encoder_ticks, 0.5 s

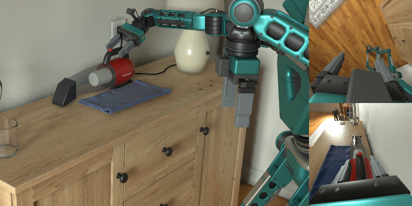R joints 82 61 -86 26 -29 74 -99, 584 -553 144, 68 55 -49, 69 -69 19, 56. L joints 135 70 -107 92 -73 115 -156, 389 413 296, 0 0 -100, 0 -100 0, 94. Torso joints 122. Camera 687 1356 696, -13 -92 -37, -99 12 4
2983,2739,1073,2341,1721,2889,927,56,3588,2839,834,3098,1218,3359,276,94,122

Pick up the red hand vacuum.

2965,2714,1081,2292,1730,2903,903,56,3588,2840,834,3098,1218,3359,276,94,122
